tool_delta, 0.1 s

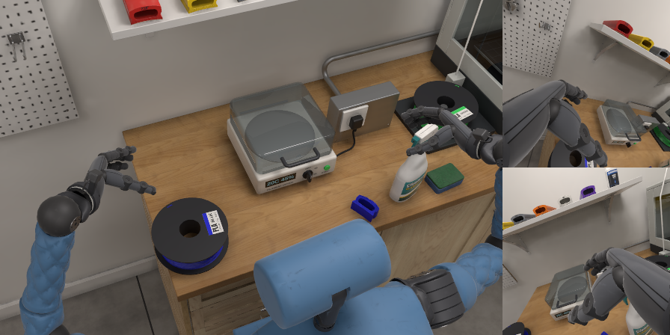R 381 894 836, -84 53 11, 7 -10 99, 79, tips 17 -1 124, 28 94 125, 6 96 125, -17 95 121. L -220 873 700, 77 50 40, 50 -7 -87, 96, tips 17 13 122, 29 -106 123, 6 -107 125, -18 -107 121. Camera 1247, 1 77 63, 100 -2 0

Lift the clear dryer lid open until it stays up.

R489501524496494485479t500512500i499488500m500488500r501488500 L500500500500500500500
